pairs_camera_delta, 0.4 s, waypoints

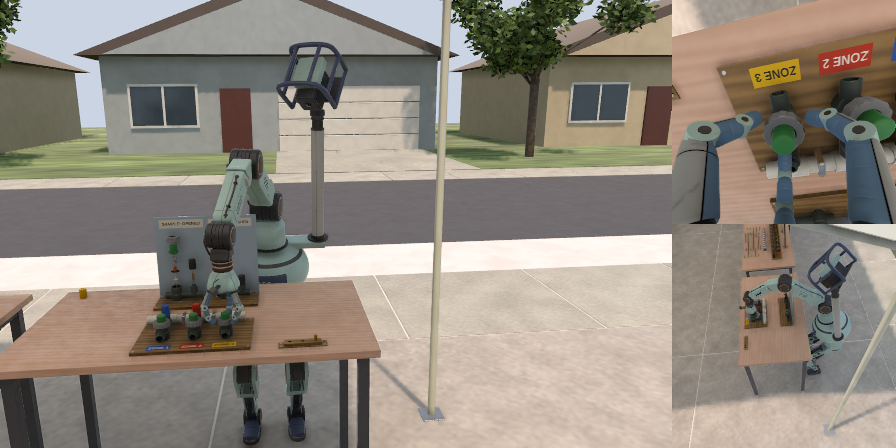R -327 277 1534, 0 97 23, -82 -13 56, 57, tips 0 -36 146, 32 17 147, -31 19 146. Base. Camera 685, -1 -97 -23

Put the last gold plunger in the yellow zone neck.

position x=+16 y=-45 z=-13 rotation rx=-0.2 ry=-11.5 rz=-2.7 grip=-1 index index_x=-1 index_y=+2 index_z=+0 middle middle_x=-1 middle_y=+0 middle_z=+0 | base forward=+0 left=+0 turn_left=+0.0
